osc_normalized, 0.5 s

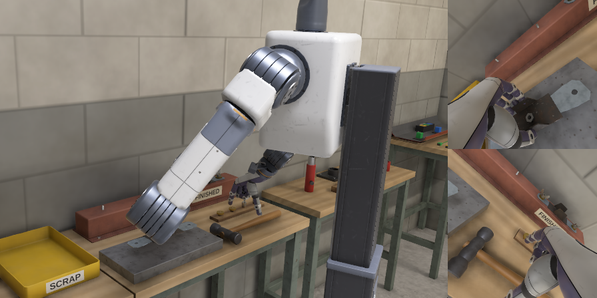R 273 -227 86, 0 0 -100, 96 -28 0, 72, tips 15 -12 123, 15 105 124, 6 44 76, -10 39 71, -22 39 64. L 417 37 90, 0 0 -100, -94 35 0, 47, tips 15 -15 124, 21 -76 125, 4 -77 126, -13 -69 122, -27 -72 109. Base. Camera -238 1145 669, 38 -89 -26, -91 -41 5

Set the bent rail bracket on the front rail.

[0.149, -0.072, -0.031, 0.000, 0.001, 0.104, -0.02, -0.002, 0.098, 0.007, 0.000, -0.120, 0.011, 0.003, -0.009, -0.014, 0.001, 0.007, -0.024, 0.001, -0.003, -0.006, 0.167, -0.102, 0.060, 0.000, 0.000, 0.000, 0.35, 0.002, -0.018, -0.006, 0.000, 0.000, 0.000, 0.000, 0.007, 0.000, 0.000, 0.008, 0.000, 0.000, 0.000, 0.000, 0.000, 0.000, 0.000]
